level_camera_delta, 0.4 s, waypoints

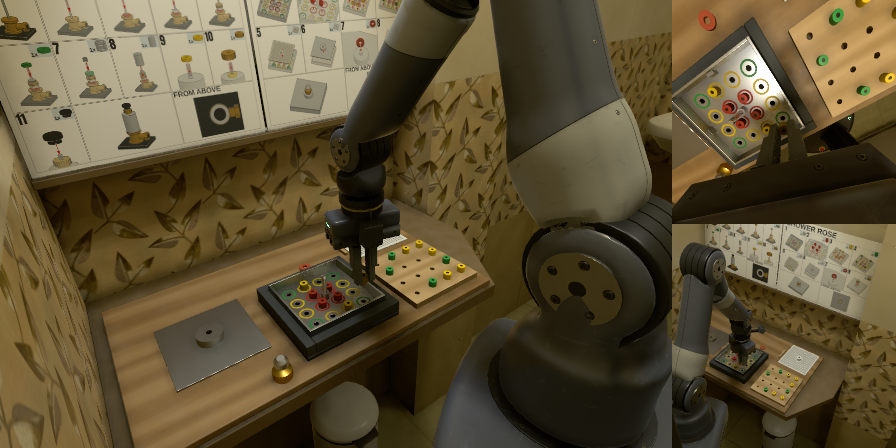R 29 401 573, 1 100 0, 95 -1 32, 12. Base. Camera 492, -2 47 88, 100 5 0

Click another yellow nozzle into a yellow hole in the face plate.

R446510460500500501488
